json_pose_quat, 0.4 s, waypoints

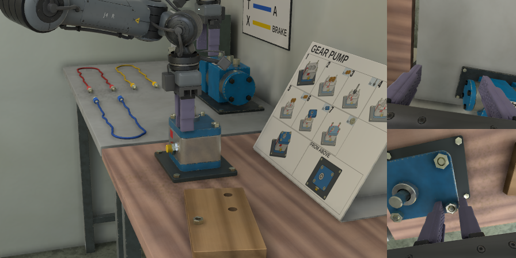R 305 -85 120, 0 0 -100, 0 -100 0, 26. L 479 282 215, 0 0 -100, 0 100 0, 94. Base. Camera -36 -1259 500, 28 91 -31, 96 -29 0
{"right": {"position": [0.305, -0.085, 0.120], "rotation": [0.002, 1.000, 0.000, 0.002], "gripper": 0.026}, "left": {"position": [0.479, 0.282, 0.215], "rotation": [0.000, 0.000, -1.000, 0.000], "gripper": 0.094}, "base": [0.000, 0.000, 0.000]}

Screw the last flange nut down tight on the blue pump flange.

{"right": {"position": [0.305, -0.085, 0.126], "rotation": [0.002, 1.000, -0.003, 0.002]}}
